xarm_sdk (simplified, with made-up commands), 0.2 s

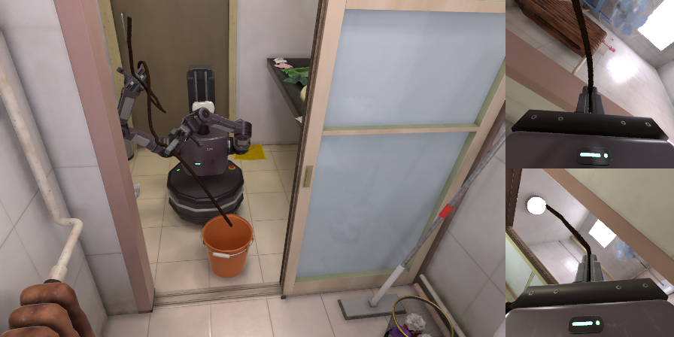R 424 -264 1082, 89 16 43, 42 -64 -64, 4. L 644 -138 854, 90 -42 -9, 28 43 86, 4. Camera 1818 22 1556, -82 13 -56, 13 99 4
right.set_servo_cartesian([424.0, -264.2, 1081.7, -56.2, -39.4, -102.9])
right.set_gripper_position(29)
left.set_servo_cartesian([644.4, -137.6, 854.2, 95.7, 30.2, 67.7])
left.set_gripper_position(31)

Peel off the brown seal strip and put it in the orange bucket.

right.set_servo_cartesian([424.0, -263.9, 1081.9, -56.1, -39.4, -102.8])
right.set_gripper_position(3)
left.set_servo_cartesian([644.8, -140.0, 854.1, 95.8, 30.1, 67.7])
left.set_gripper_position(0)
